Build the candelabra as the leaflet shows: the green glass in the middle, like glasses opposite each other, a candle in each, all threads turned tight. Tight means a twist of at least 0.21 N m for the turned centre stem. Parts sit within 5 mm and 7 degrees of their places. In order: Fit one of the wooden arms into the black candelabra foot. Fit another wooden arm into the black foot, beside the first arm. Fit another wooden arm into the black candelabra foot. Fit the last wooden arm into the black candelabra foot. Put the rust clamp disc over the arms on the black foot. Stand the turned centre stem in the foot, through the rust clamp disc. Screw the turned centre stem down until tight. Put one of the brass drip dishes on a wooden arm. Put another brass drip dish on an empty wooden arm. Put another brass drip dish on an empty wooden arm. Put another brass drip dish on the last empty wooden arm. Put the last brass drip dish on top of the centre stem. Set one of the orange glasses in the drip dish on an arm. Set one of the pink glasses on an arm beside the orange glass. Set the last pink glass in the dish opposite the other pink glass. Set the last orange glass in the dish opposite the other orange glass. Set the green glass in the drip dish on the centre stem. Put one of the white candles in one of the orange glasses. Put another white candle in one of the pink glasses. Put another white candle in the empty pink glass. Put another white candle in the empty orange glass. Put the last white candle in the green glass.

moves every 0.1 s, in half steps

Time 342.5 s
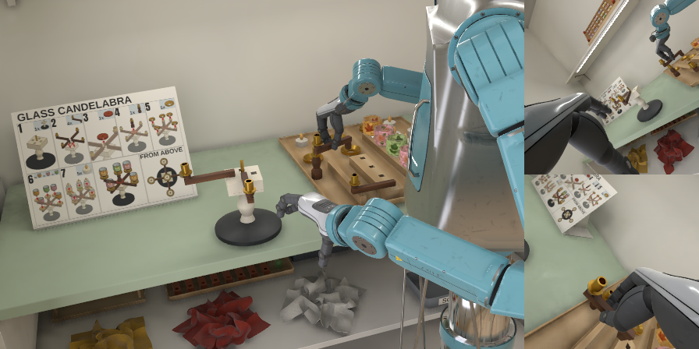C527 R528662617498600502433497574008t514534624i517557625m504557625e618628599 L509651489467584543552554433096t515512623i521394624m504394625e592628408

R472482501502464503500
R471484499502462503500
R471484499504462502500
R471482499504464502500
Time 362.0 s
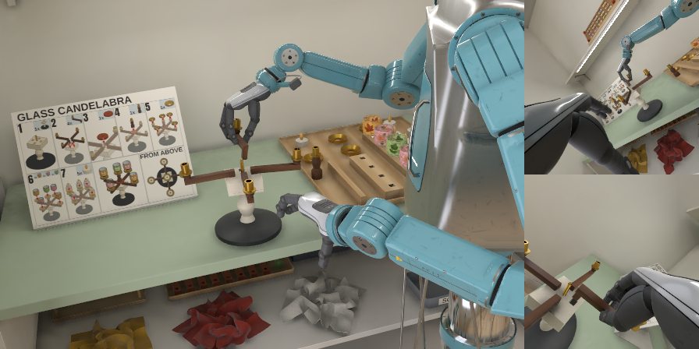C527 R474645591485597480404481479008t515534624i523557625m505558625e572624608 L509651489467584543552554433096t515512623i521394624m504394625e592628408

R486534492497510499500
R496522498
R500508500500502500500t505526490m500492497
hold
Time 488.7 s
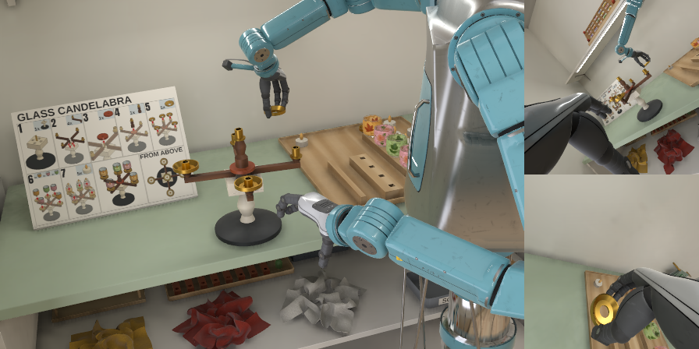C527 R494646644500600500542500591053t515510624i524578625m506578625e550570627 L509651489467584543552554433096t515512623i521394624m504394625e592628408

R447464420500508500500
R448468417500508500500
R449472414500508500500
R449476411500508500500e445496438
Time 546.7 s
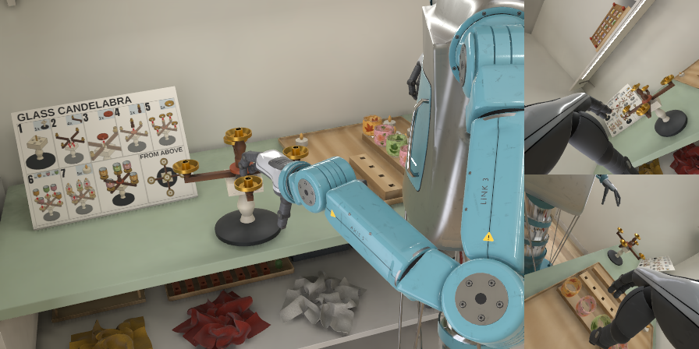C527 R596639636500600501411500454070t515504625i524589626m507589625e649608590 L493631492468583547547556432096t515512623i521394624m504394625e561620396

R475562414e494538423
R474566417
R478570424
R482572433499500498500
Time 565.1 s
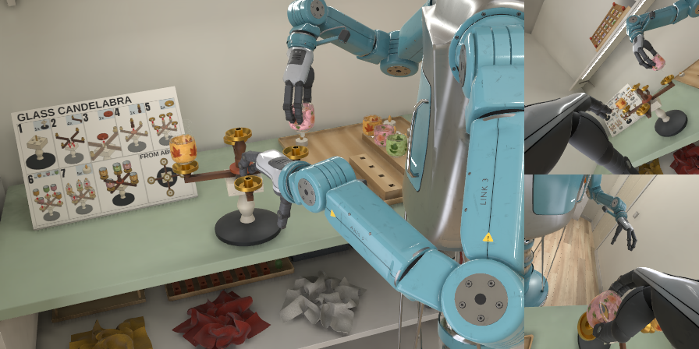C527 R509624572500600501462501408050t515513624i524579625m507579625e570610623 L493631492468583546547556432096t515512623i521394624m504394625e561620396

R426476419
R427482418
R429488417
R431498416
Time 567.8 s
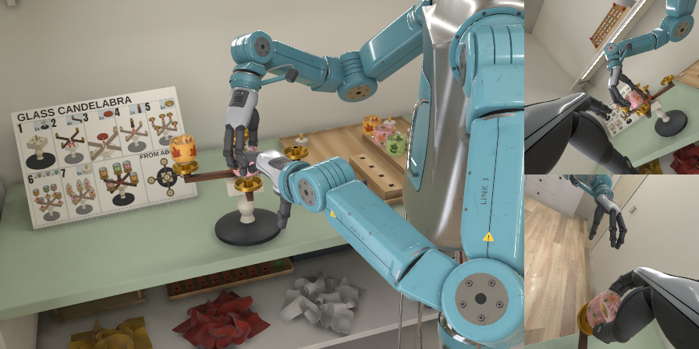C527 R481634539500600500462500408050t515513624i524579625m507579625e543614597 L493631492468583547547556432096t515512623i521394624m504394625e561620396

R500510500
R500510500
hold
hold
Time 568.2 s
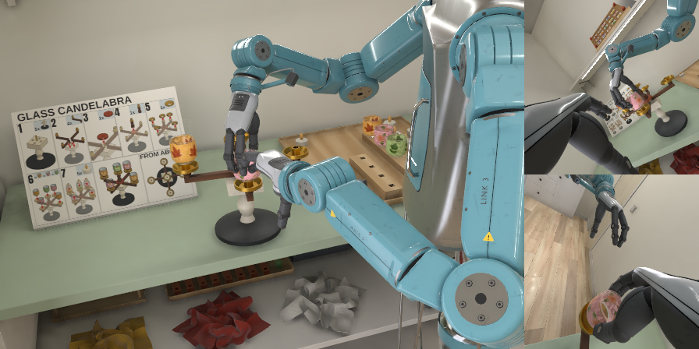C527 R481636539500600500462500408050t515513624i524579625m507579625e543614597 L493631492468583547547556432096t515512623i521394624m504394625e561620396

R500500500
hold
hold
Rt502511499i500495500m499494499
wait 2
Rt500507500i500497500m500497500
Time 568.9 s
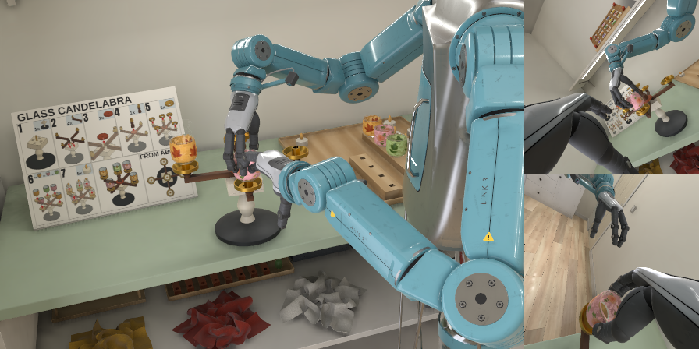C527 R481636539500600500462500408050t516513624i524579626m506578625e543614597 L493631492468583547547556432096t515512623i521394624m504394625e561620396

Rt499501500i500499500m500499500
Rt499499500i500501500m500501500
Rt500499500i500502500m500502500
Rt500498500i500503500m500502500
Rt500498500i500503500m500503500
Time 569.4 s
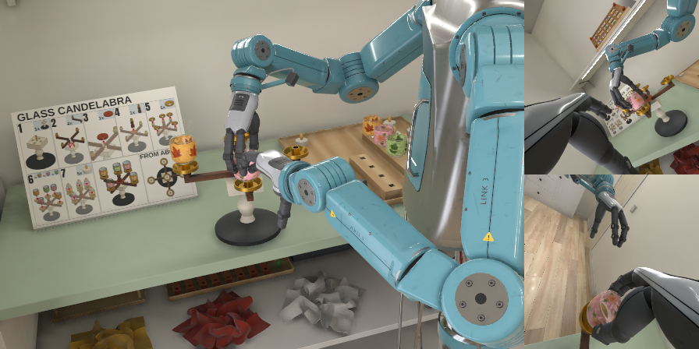C527 R481636539500600500462500408055t515511624i524581626m506581626e543614597 L493631492468583547547556432096t515512623i521394624m504394625e561620396

Rt500493500i500507500m500508500
Ri500507500m500508500
hold
hold
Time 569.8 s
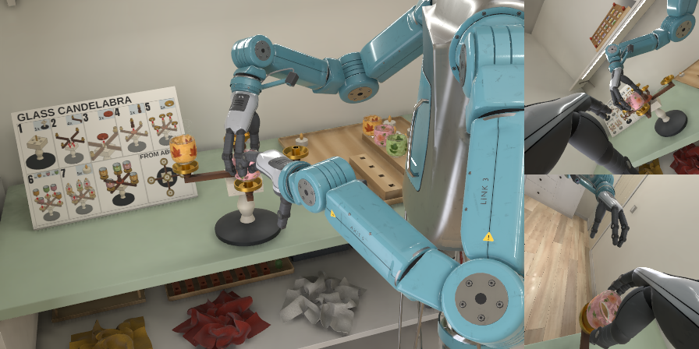C527 R481636539500600500462500408069t515504624i524589626m506589626e543614597 L493631492468583547547556432096t515512623i521394624m504394625e561620396

R501492502
R501474502
R504456507500502500500
R514442519
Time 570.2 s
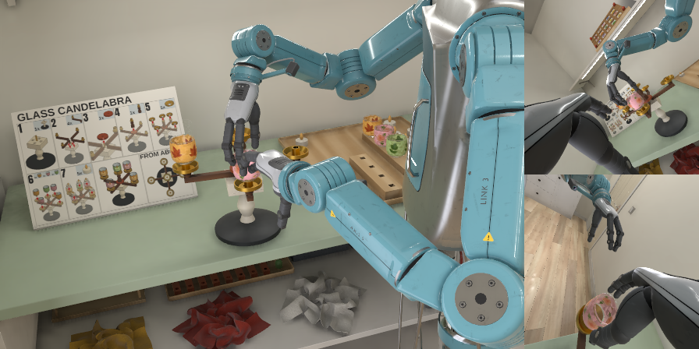C527 R482629540500600500461500408070t515504624i524589626m506589626e542613598 L493631492468583547547556432096t515512623i521394624m504394625e561620396

R527446540500504500500
R544468567500506500500
R558490584500506500500
R564504590499506498500
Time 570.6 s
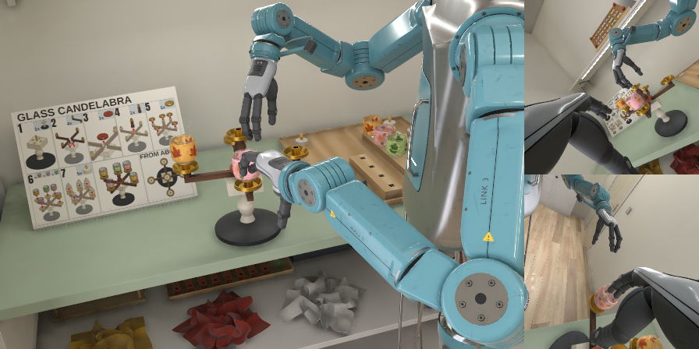C527 R492623555499600499457499410070t515504624i524589626m506589626e549611609 L493631492468583547547556432096t515512623i521394624m504394625e561620396

R562512588499506498500
R560518588502506499500
R560520588502508499500e596492555
R561522589501508497500e602486549
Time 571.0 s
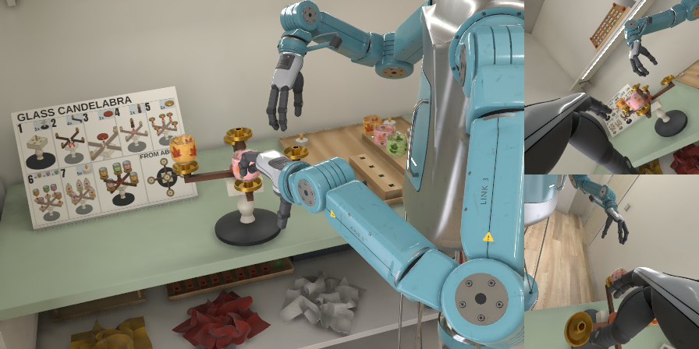C527 R506627574500600499452499412070t515504624i524589626m506589626e570610623 L493631492468583547547556432096t515512623i521394624m504394625e561620396

R561524589499506498500e605478543
R560526588500506500500
R559528586502506499500
R560528585502506499500e594482510
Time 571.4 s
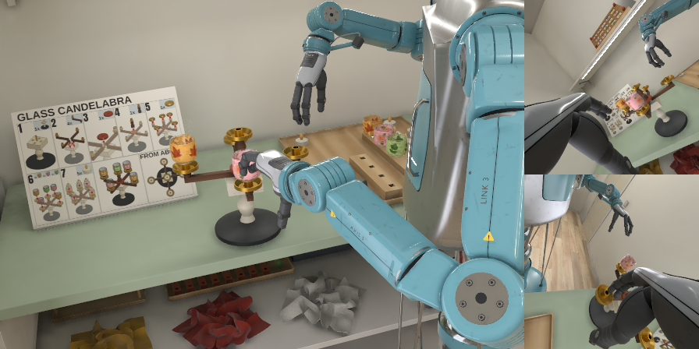C527 R517632591500600499449499414070t515504624i524589626m506589626e592605631 L493631492468583547547556432096t515512623i521394624m504394625e561619396

R560528588502506499500e586498494
R560530588502508499500
R560532585501508497500
R561532587501508497500
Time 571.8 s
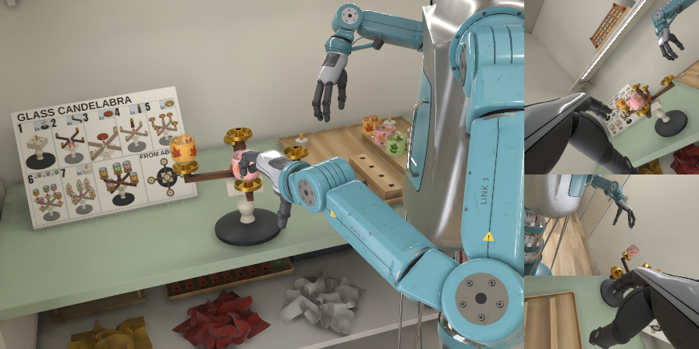C527 R530638610499600499444499417070t515504624i524589626m506589626e610605628 L493631492468583547547556432096t515512623i521394624m504394625e561619396

R560532588502506499500
R560536588502506499500
R559536586501508497500
R560536585501508497500
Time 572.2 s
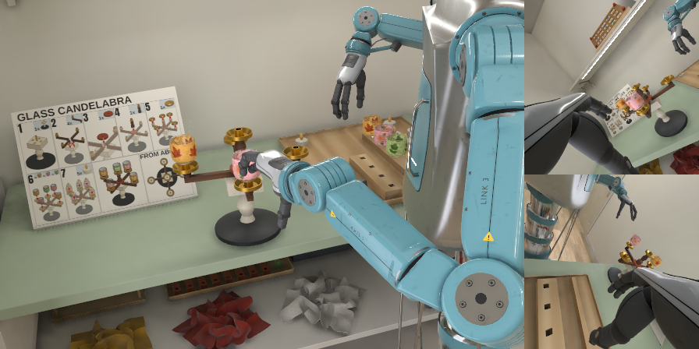C527 R545645631499600500440499420070t515504624i524589626m506589626e619607623 L493631492468583547547556432096t515512623i521394624m504394625e561620396

R560538585501506497500
R559540583499508498500
R559540583500508500500
R558542584502506499500
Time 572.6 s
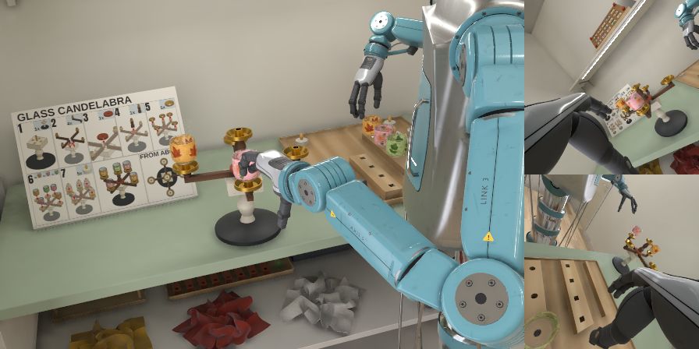C527 R556652647499600499436499423070t515504624i524589626m506589626e622606622 L493631492468583547547556432096t515512623i521394624m504394625e561620396

R557544583501506497500
R553548578501508497500
R546548566
R532542544502504499500
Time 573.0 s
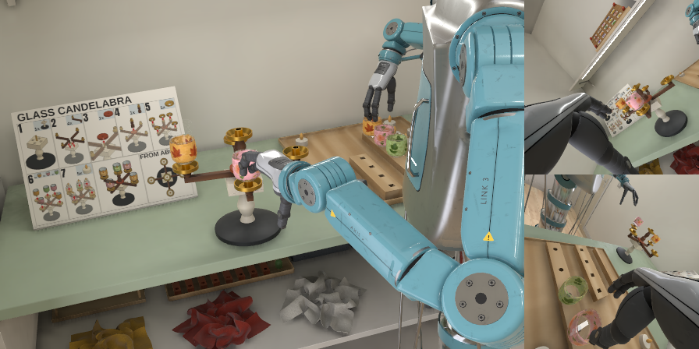C527 R568662665499600500433499426070t515504624i524589626m506589626e617604626 L493631492468583547547556432096t515512623i521394624m504394625e561620396

R518532524
R508518509
hold
hold
hold
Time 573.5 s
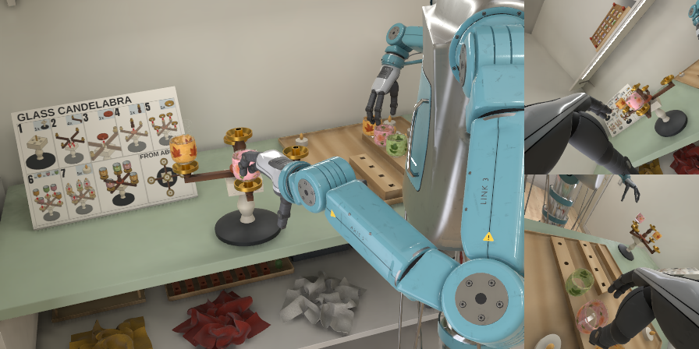C527 R570666667500600500432500427070t515504624i524589626m506589626e615604627 L493631492468583547547556432096t515512623i521394624m504394625e561620396

hold
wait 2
R500514500
R500528500
R500540500497500499500
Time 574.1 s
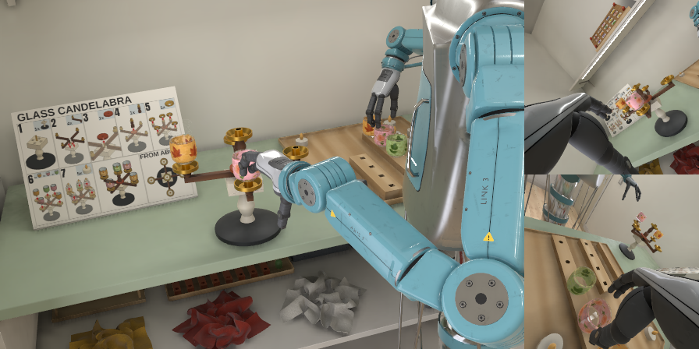C527 R570669667500600500432500427070t515504624i524589626m506589626e614605627 L493631492468583547547556432096t515512623i521394624m504394625e561620396

R500546500
R498540501
R500530500t500503500i499499500m500497500
R500516500t500505500i499496500m500495500
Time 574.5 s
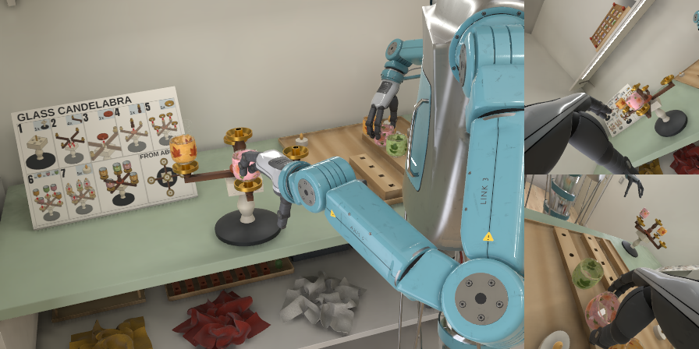C527 R570677667500600499432499427069t515505624i524589626m506589626e608607627 L493631492468583547547556432096t515512623i521394624m504394625e561620396

R500508500t500505500
Rt500505500i500497500m500495500
Rt500504500i500496500m500495500
Rt500504500m500495500
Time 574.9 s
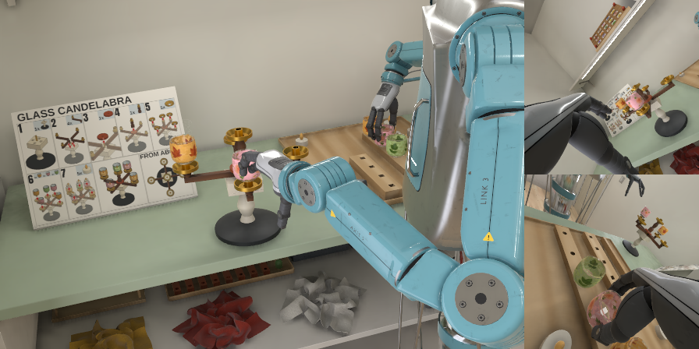C527 R570678667500600499432499427057t515511624i523584626m506582626e608607627 L493631492468583547547556432096t515512623i521394624m504394625e561620396

Rt500504500i500496500m500495500
Rt500504500i500496500m500494500
Rt500499500i500495500m500500499
Ri500495500
Rt500503499i500499499m500497499
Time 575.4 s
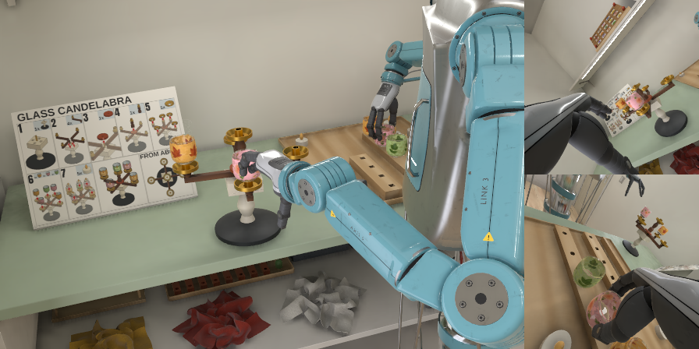C527 R570678667500600499432499427053t515511624i524579626m506579625e608607627 L493631492468583547547556432096t515512623i521394624m504394625e561620396

Rt500509499i500498499m500495499
R500500500t500513499i500497499m500493499
Ri500496500
Rt501511499i500495500
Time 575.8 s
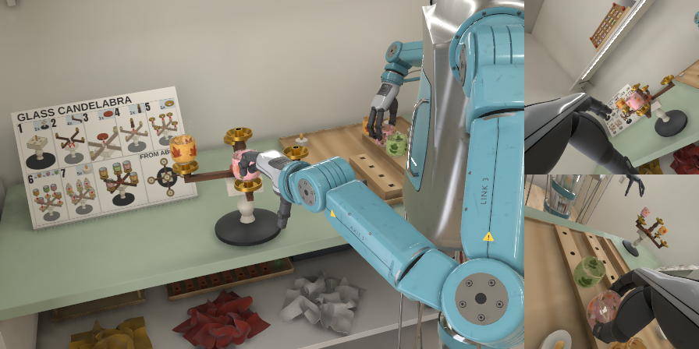C527 R570678667500600499432499427050t515513624i524579625m506578625e608607627 L493631492468583547547556432096t515512623i521394624m504394625e561620396

Rm500493499
hold
hold
R500482500
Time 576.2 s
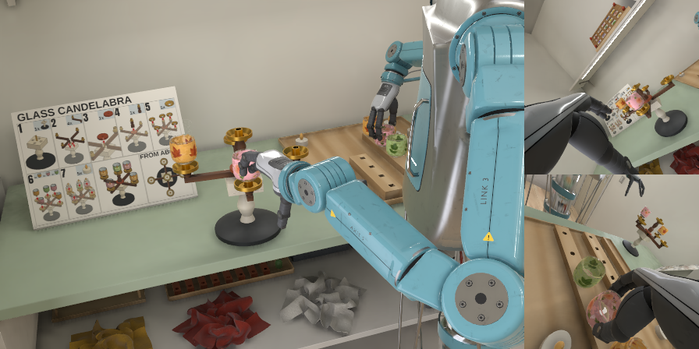C527 R570678667500600499432499427050t516513624i524579625m506578625e608607627 L493631492468583547547556432096t515512623i521394624m504394625e561620396

R499466498
R487454491500498500500
R471450480
R447448465500496500500
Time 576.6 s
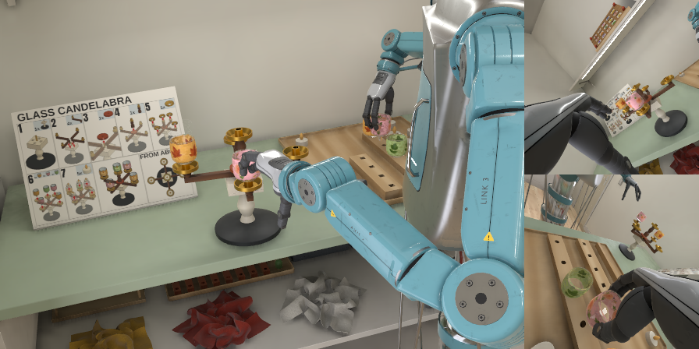C527 R567669665500600499433500426050t516513624i524579625m506578625e613606626 L493631492468583547547556432096t515512623i521394624m504394625e561620396

R430448452500496500500e511498498
R421450446500496500500
R417454443498496501500
R416456444498496501500
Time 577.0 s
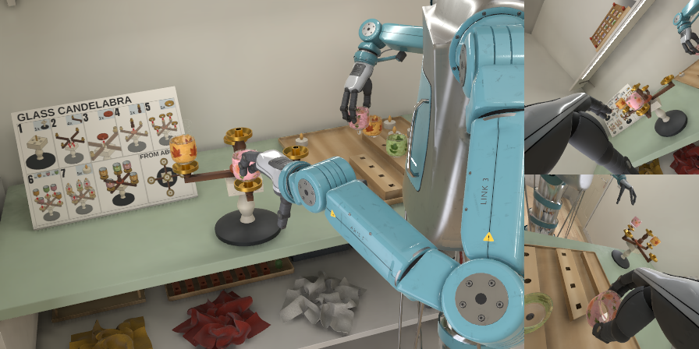C527 R548657652501600500435500424050t516513624i524579625m506578625e613606626 L493631492468583547547556432096t515512623i521394624m504394625e561620396

R416456444498496501500
R416456444499496503500
R416458444499496503500
R414458443498496501500
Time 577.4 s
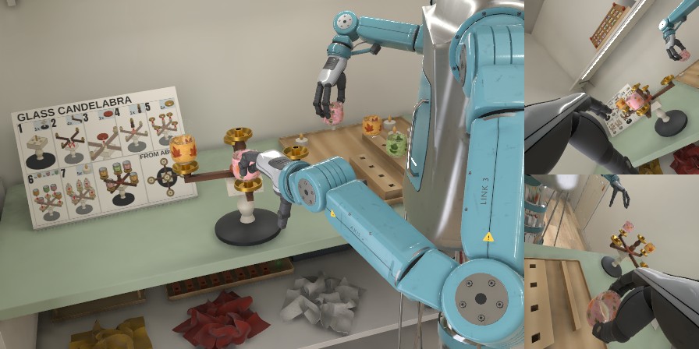C527 R530648640500600500438500422050t516513624i524579625m506578625e605605629 L493631492468583546547556432096t515512623i521394624m504394625e561620396

R414458443500494500500
R414460443
R416460444498496501500
R414462445498496501500
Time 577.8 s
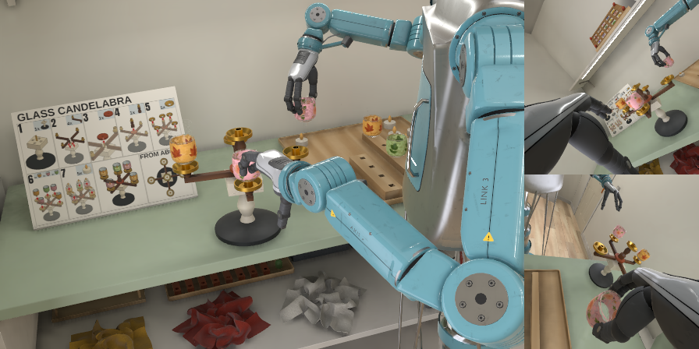C527 R513640629501600500440500420050t516513624i524579625m506578625e591603632 L493631492468583546547556432096t515512623i521394624m504394625e561620396

R413464444499496503500
R413464441499496503500
R413464441498496501500
R412466442498496501500
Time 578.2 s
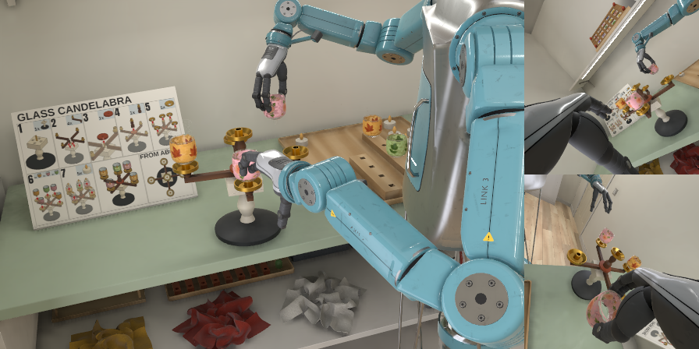C527 R492632615501600499443500418050t516513624i524579625m506578625e572603629 L493631492468583546547556432096t515512623i521394624m504394625e561620396

R412468442501496502500
R413472444501496502500
R418480445499496503500
R437494457
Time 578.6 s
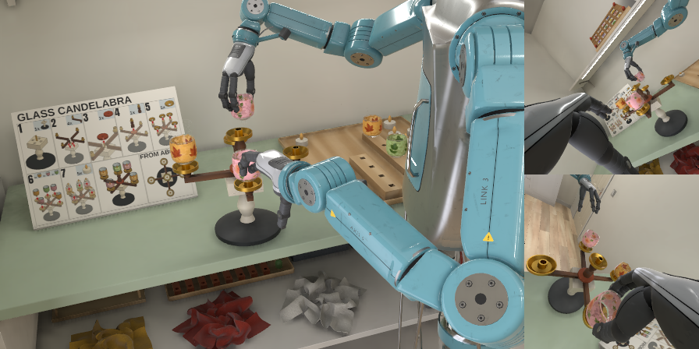C527 R476627604500600499446500416050t516513624i524579625m506578625e552601620 L493631492468583546547556432096t515512623i521394624m504394625e561620396

R460506473500498500500
R482508490
hold
R502500499
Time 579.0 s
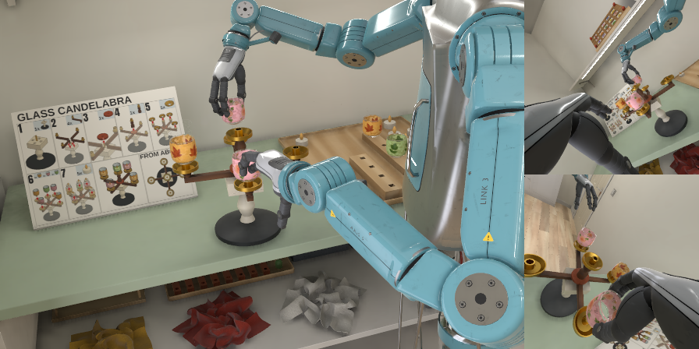C527 R470628601501600499447500415050t516513624i524579625m506578625e547600617 L493631492468583547547556432096t515512623i521394624m504394625e561620396

hold
hold
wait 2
R500502500501500502500
R498508501
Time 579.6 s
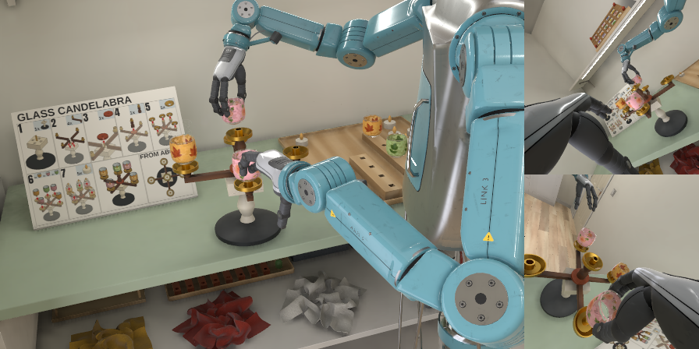C527 R470628600500600500446500416050t516513624i524579625m506578625e548600617 L493631492468583547547556432096t515512623i521394624m504394625e561620396

R497510502501500502500
R498510501
R500510500
R500510500
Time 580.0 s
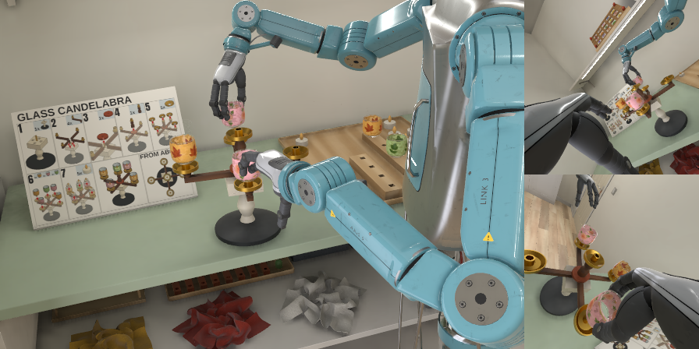C527 R470630601499600500446500416050t516513624i524579625m506578625e548601616 L493631492468583547547556432096t515512623i521394624m504394625e561620396

R500510500
R500512500
R500512500
R500510500
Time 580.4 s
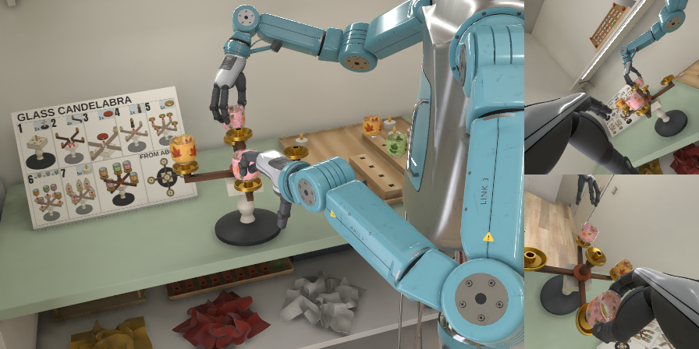C527 R470633601499600500446500416050t516513624i524579625m506578625e548602616 L493631492468583547547556432096t515512623i521394624m504394625e561620396

R500510500
R500510500
R500510500
R500508500
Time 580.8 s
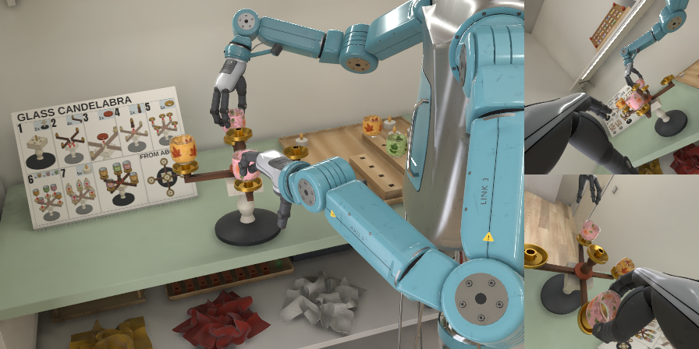C527 R470635601499600500446500416050t516513624i524579625m506578625e549603616 L493631492468583547547556432096t515512623i521394624m504394625e561620396

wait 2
Rt500509500i499496500m501494499
Rt500503500i500498500m500498500
Rt500499500i500501500m500501500
hold
Rt500499500i500502500m500502500
Rt500498500i500503500m500502500
R500502500t500495500i500506500m500506500
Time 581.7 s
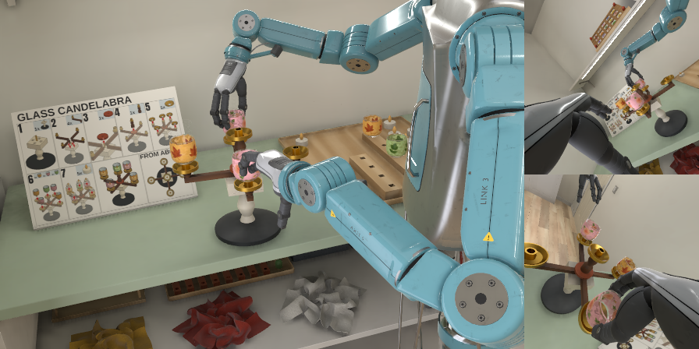C527 R470636601499600500446500416055t516511624i524581626m506580625e549603616 L493631492468583547547556432096t515512623i521394624m504394625e561620396

Rt500493500i500508500m500509500
hold
hold
R500498500
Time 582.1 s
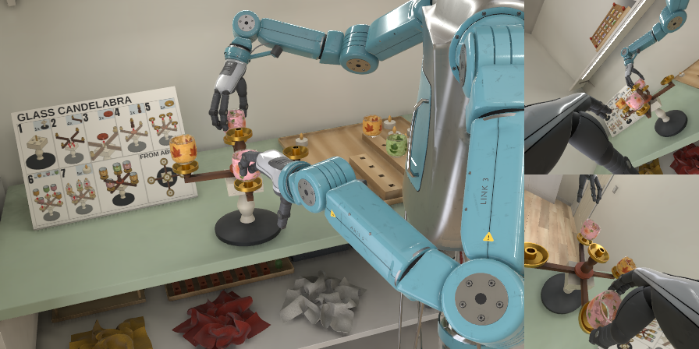C527 R470636601499600500446500416069t516505624i524589626m506588625e549603616 L493631492468583547547556432096t515512623i521394624m504394625e561620396

R500482500
R501462502
R514444508
R531440516
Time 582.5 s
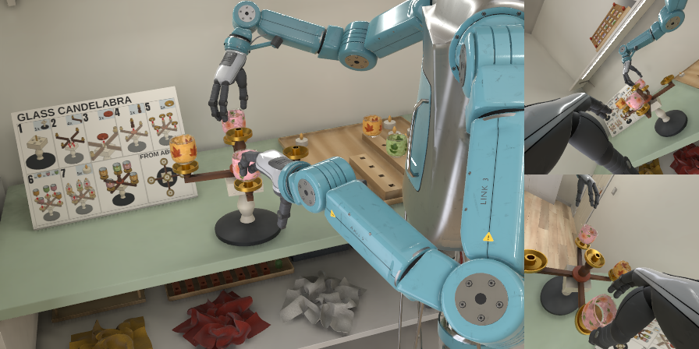C527 R471629601499600500447500416070t516504624i524589626m506589625e549601617 L493631492468583547547556432096t515512623i521394624m504394625e561620396

R559458529
R581484543500502500500
R591504554500508500500
R591516559499518498500
